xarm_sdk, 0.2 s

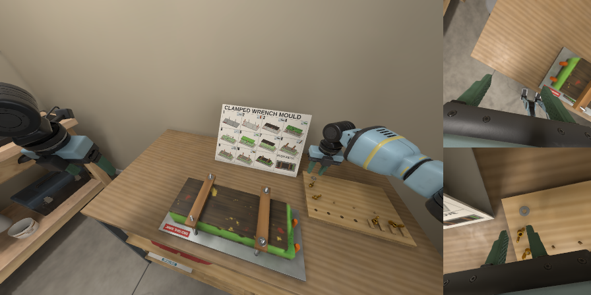R 585 -411 83, -1 0 -100, -27 -96 1, 34. L 426 359 269, 21 1 -98, 1 -100 -1, 90. Base. Head 0 40. Camera 154 0 582, 77 0 -64, 0 -100 0
right.set_servo_cartesian([585.3, -410.8, 82.6, 179.6, 0.5, -15.7])
right.set_gripper_position(261)
left.set_servo_cartesian([426.4, 358.7, 269.1, -179.5, -12.4, 0.2])
left.set_gripper_position(699)
base.move(0.0, 0.0, 0.0)
head.move(0.1, 40.0)

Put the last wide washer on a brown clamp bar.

right.set_servo_cartesian([597.0, -432.4, 73.1, 179.5, 0.1, -15.7])
left.set_servo_cartesian([426.3, 358.8, 268.9, -179.5, -12.4, 0.2])
base.move(-0.1, 0.0, 0.0)
